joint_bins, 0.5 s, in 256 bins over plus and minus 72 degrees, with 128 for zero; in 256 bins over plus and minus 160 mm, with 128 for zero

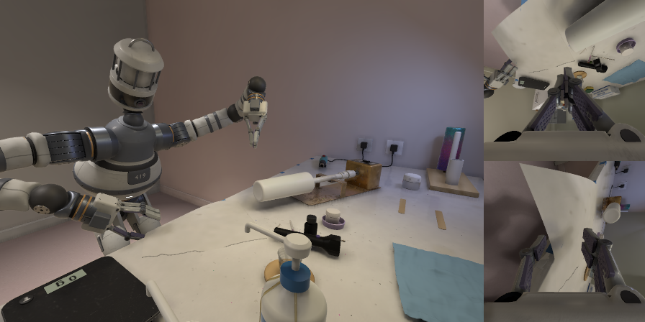R joints 127 86 59 137 -78 -18 63, 369 -142 15, 41 77 -50, 28 41 87, 63. L joints 147 52 87 89 -59 -78 -19, 500 180 228, 29 -50 -81, 86 50 0, 0. Torso joints 346. Camera 915 -441 337, -58 78 -23, 80 60 1

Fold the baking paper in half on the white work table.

130 129 129 129 128 126 130 0 128 128 128 128 128 128 128 0 128
